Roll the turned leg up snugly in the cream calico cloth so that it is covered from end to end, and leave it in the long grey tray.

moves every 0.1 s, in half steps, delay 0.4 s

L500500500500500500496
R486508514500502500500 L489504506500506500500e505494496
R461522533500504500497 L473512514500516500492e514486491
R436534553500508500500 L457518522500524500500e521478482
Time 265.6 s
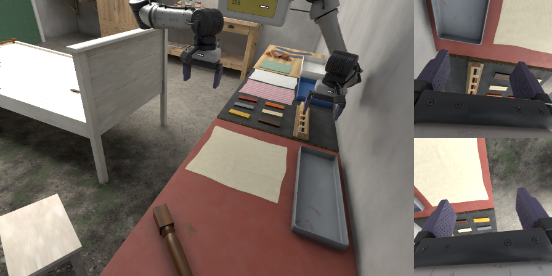C535 R504577438500600500406500535094e448537497 L613595437500600500406500535094e660576498

R425540563500508500500 L446524528500526500496e521474475
R424542566500508500500 L441524532500526500500e514474469
R423544569500508500496 L440526533500526500495e507478466
R523488481500498500500 L502500499500500500500
hold
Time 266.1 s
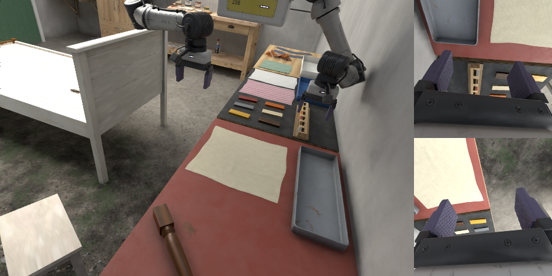C535 R494583447500600499408500539091e438540508 L606598441500600500412500548082e663572495

hold
hold
hold
hold
L492504501500502500500
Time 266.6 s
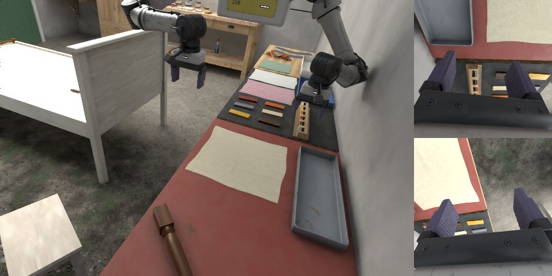C535 R492584449500600500408500540087e437541509 L604599442500600500413500549077e663572495

L479512506503508501500
L461524510503514503500
L442534517506518504500e472514487
L424540526506524504500e462518482
L409544531506532504500e452522479
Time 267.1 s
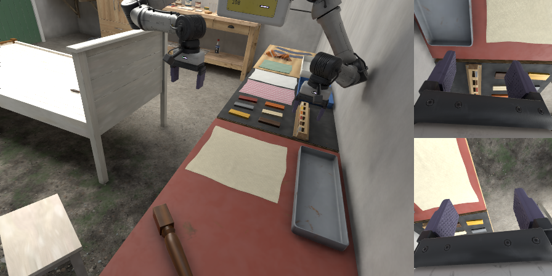C535 R492584449500600500408500540087e437541509 L603600442500600500414500551077e662573495

L397548538504538505500e441524479
L387550547503542503500e436522477
L383548553501544504500e431520474
L383544560501548504500e428518473
L389540562499550503500e428514473
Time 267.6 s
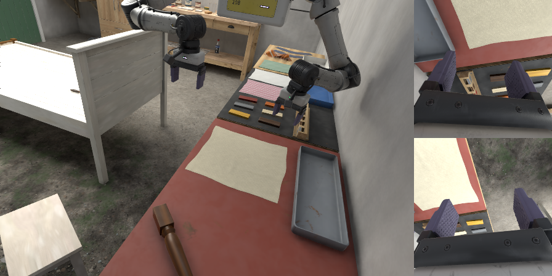C535 R492584449500600500408500540087e437541509 L583610449498600506429494570077e651578490

L397536563496550501500e429510475
L408532563494548502500e433506475
L421526559494544502500e441504477
L438522550494538500500e448500481
L451518541494532500500e456498484
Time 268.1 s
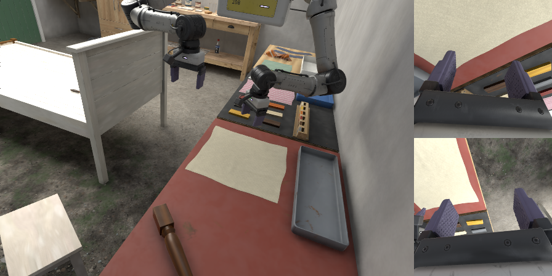C535 R492584449500600500408500540087e437541509 L554622464499600506464494593077e633582483

L463514533496526499500e465498487
L476510522497518499500e478500491
L487504511498510501500e488500496
hold
hold
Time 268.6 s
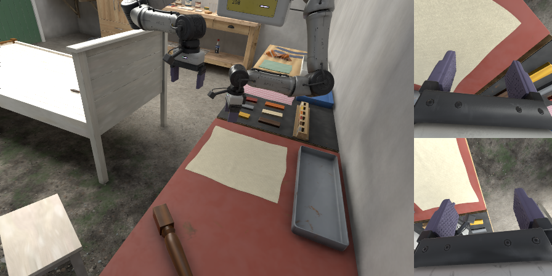C535 R492584449500600500408500540087e437541509 L539627476500600501496499600077e620582479

hold
hold
R474514522500504500485 L500500500500500500496
R448528544500506500500 L500500500500500500493
R425542563500508500500
R423542569500508500500 L499500503500500500493
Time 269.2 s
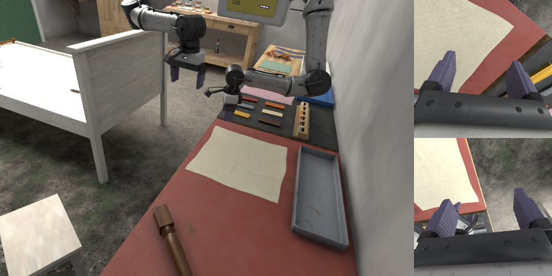C535 R492584449500600500408500540087e437541509 L537628477500600500501500600077e619582478

R420546572500508500500e446498590 L502500499
R417544571500508500500e450492591 L502500499500500500497
R415544571500508500500e454490591
R420544572502508499500e461488591 L500502500500500500496
R420546572502508499500
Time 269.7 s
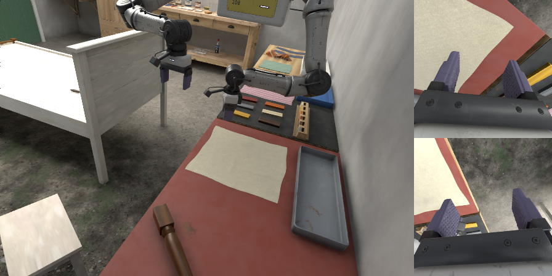C535 R479591460500600499410500544078e428543523 L537628477500600500501500600067e619582478

R417546571500508500500 L500500500499500498497
R417546571500508500500
R417544571500508500500 L500500500500500500496
R419544570500508500500 L500500500
R419544570500508500500 L500500500500500500497
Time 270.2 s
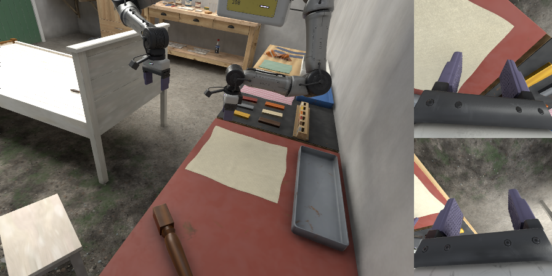C535 R456603480500600500414501551072e415539551 L537628477500600500501500600057e619582478

R418544573500508500500
R418544573501508502500 L500500500500500500497
R417544571501508502500
R419544570500508500500 L500500500500500500496
R420544572500508500500
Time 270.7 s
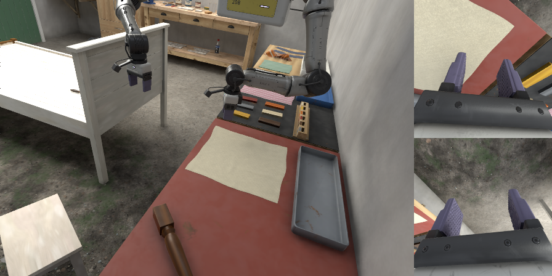C535 R437614496501600500417501557072e412535566 L537628477500600500501500600050e619582478

R419542570500508500500e497480527 L500500500500500500497
R429538562500508500500
R439530550500508500500
R465520532
R486508514501502502500
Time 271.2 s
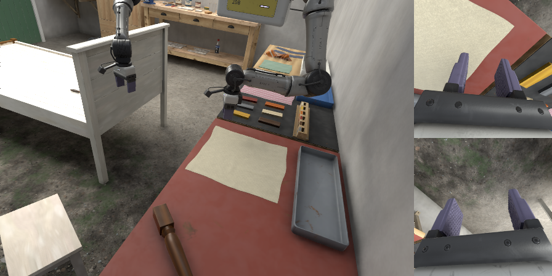C535 R414626516500600500422500563072e410529580 L537628477500600500501500600040e619582478

L500500500
hold
hold
B501500504
B503500512
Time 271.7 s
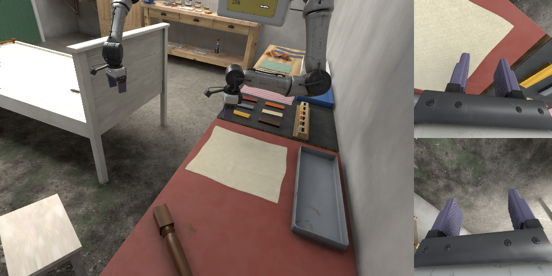C535 R404632525500600500425500566072e410528582 L537628477500600500501500600040e619582478

B505500521
B507500530
B509500539
B511499547
B514499554
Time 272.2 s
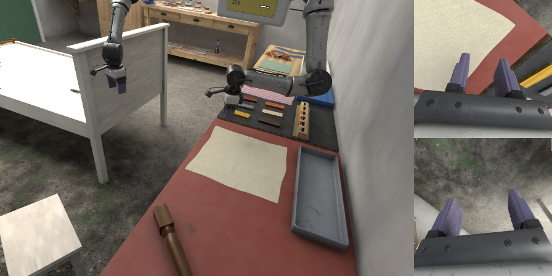C535 R405632519500600500423500564072e409528577 L539628476500600500498500600040e621582479

B516498561
B517497567
B518496573
B520495577
B521493582
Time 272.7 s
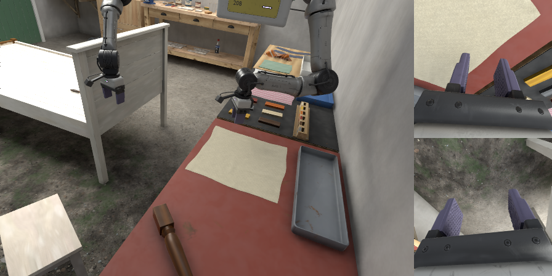C535 R410632492500600500414500552072e406528553 L549628469500600500483500599040e628582483

B522492585
B522491587
B522489588
B521487588
B520486587
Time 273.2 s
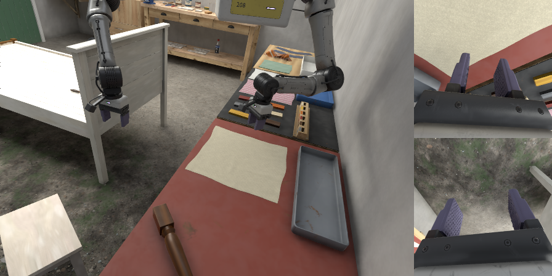C535 R427632445500600500404500527072e407528505 L567628461500600500457500590040e640582495

B518485585
B517485583
B515485579
B513485575
B511486570
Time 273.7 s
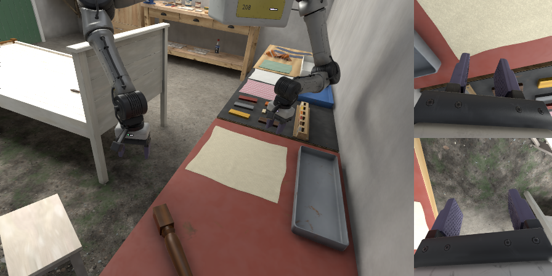C535 R462632396500600500400500493072e425528441 L589628458500600500429500571040e646582516

B510487564
B508488557
B506489550
B504491542
B503493534
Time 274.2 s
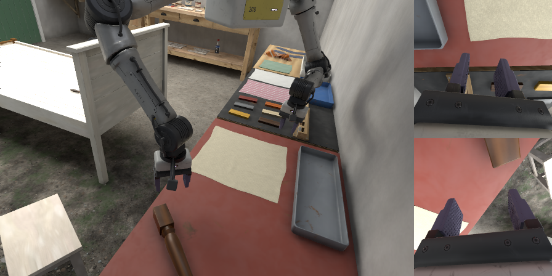C535 R492632371500600500405500469072e444528409 L601628461500600500414500552040e643582530

B502495525
B501497516
B501499507
hold
hold
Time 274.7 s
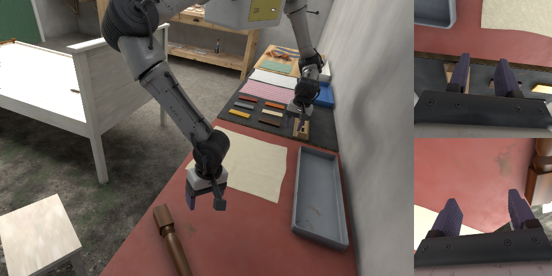C535 R514632360500600500411500455072e462528388 L608628466500600500407500538040e638582541

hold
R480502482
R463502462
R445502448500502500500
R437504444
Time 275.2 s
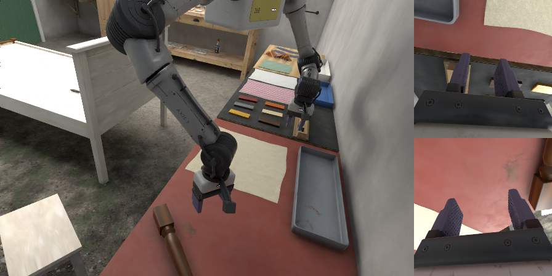C535 R517632359500600500412500453072e466528385 L608628467500600500407500536040e637582543

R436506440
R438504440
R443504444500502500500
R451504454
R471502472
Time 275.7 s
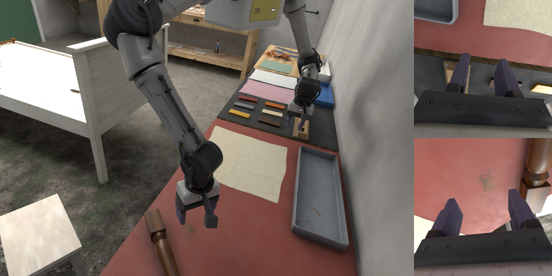C535 R504633347500600500411500454072e465527386 L608628467500600500407500536040e637582543

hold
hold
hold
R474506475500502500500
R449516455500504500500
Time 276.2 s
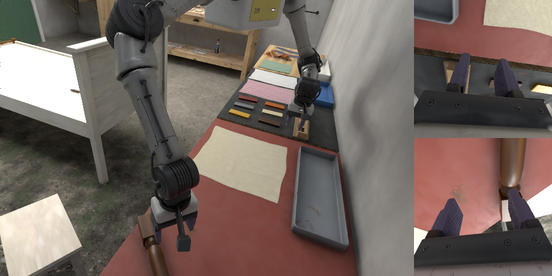C535 R494633337500600500411500455072e465529386 L608628466500600500407500536040e637582543

R446542452500506500500
R464570466
R484578485
R496564495 L503500501
R497536499
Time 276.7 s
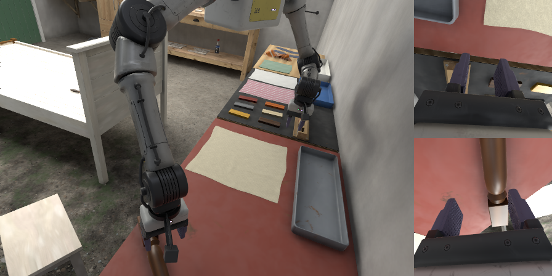C535 R488636331500600500410500456072e467531386 L608628466500600500407500536040e637582543

R500514500
hold
R500500500500500500460
R500500500500500500460
R500502500500500500460
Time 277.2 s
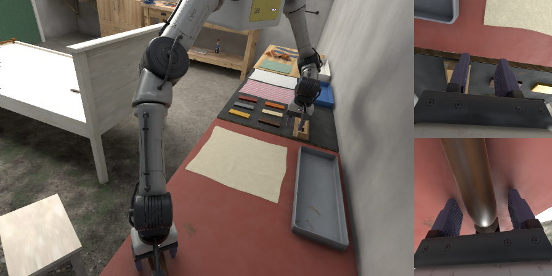C535 R485650328500600500409500457072e480549388 L609628467500600500407500536040e637582543

hold
hold
R500498500500500500460
R500498500500500500460
R500500500500500500460
R500502500500500500461
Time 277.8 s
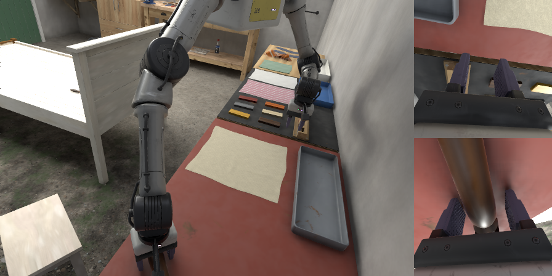C535 R485650328500600500410500457054e480549388 L609628466500600500407500536040e637582543

hold
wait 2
R504468505
R511438513500502500500e437418485
R521426535498508501500
R540440562500514500500
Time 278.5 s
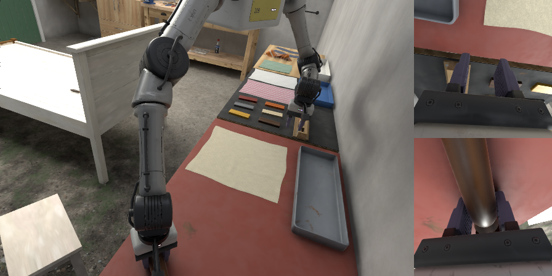C535 R485650328500600500410500457038e480549388 L609628466500600500407500536040e637582543

R557466586502518499500
R564486594502520499500
R564496594502520499500
R563498592500520500500
R561498593500520500500
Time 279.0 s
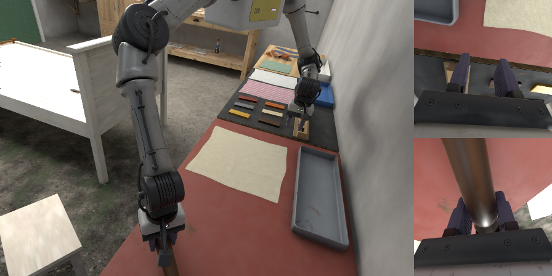C535 R491637337499600499407499463038e465529386 L608628466500600500407500536040e637582543

R564498594502520499500
R563500592502520499500
R563500592500520500500
R563500592500520500500
R561498593500520500500
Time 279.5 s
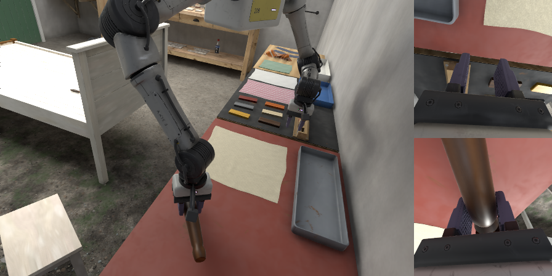C535 R507636361499600499402499480038e462526387 L609628467500600500407500536040e637582543

R561500593502520499500e523530498
R563498592499520498500
R565498591499520498500
R562500594502520499500
R561500593502520499500
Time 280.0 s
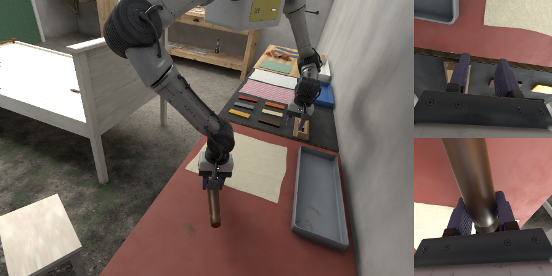C535 R522636385499600500400499498038e466533387 L609628466500600500407500536040e637582543

R563500592500520500500
R563500592500520500500
R562500594500520500500e552566519
R561504593502520499500
R560510589502518499500
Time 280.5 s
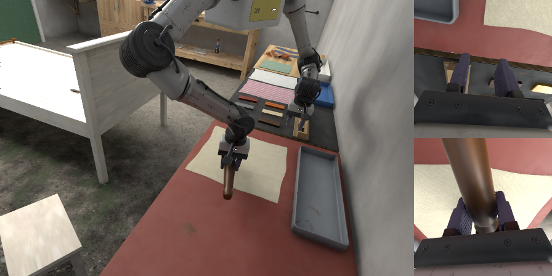C535 R538636408500600500401500516038e474546390 L609628466500600500407500536040e637582543

R552534577500516500500
R541556560500512500500
R521562535
R509550512500502500500e520522518
R500528500
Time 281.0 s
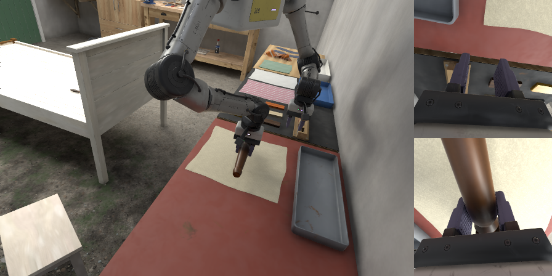C535 R554638431500600500405500533038e487564397 L609628466500600500407500536040e637582543

hold
hold
hold
R500502500500500500518
hold
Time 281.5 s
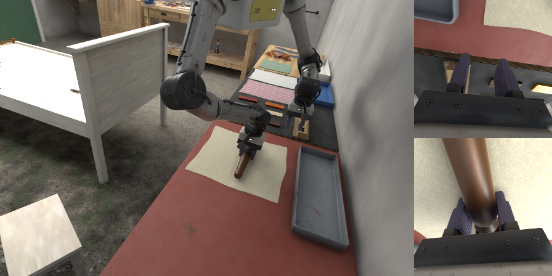C535 R558649437500600500407500537038e492571402 L608628466500600500407500536040e637582543

hold
hold
hold
hold
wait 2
R499482498 L497502492
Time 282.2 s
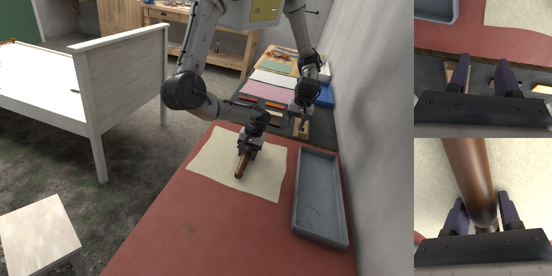C535 R558650438500600500407500537055e492571402 L609628466500600500407500536040e637582543

R501450497 L491506480
R510428479 L485510465
R523430451 L480514456
R538450422500500500497e515464460 L480516452
R546478409e525468463 L480516450
R549496401500500500492 L480518450
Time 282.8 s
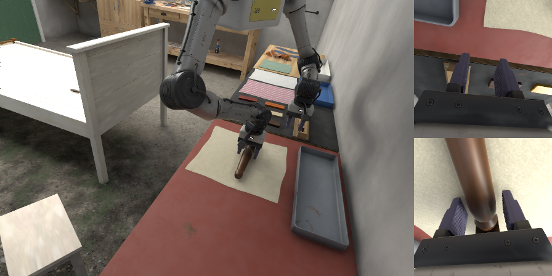C535 R558643437500600500407500537056e491568400 L607629464500600500407500536040e635583540

R551502400 L478520451500502500500
R552504402500500500494 L480524456
R552504402 L484524461
R544514416 L490526472
R531528438e533500497 L494526483
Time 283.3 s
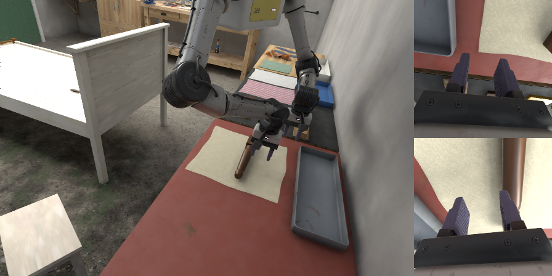C535 R567635419500600500407500537048e495562393 L603633453500600500407500536040e630583530

R516532467e523504500 L496522495
R506520487
R501506497500500500497
R500500500500500500497
L502500499
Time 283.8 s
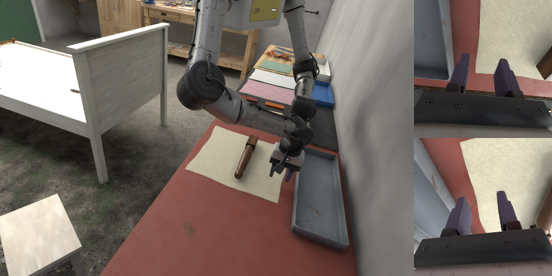C535 R579639396500600500407500537042e505561390 L599640444500600500407500537040e624583521

hold
hold
hold
R500524500 L499524498
R500548500 L500550500
